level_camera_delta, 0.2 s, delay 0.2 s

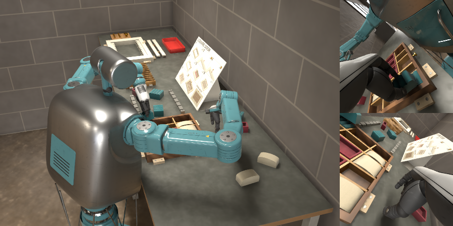R 191 895 1356, -2 100 -2, -16 1 99, 36, tips 15 11 125, 15 82 126, 7 43 74. L -132 885 1463, 14 99 -7, -39 12 91, 16, tips 15 -24 124, 15 -67 125, 6 -44 63. Base. Camera 978, -1 52 86, 100 2 0

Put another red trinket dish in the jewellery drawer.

R595508562501513498501t500500499i500501500m500500500 L508500445498515498485t500490498i501509498m500500500 B500500500
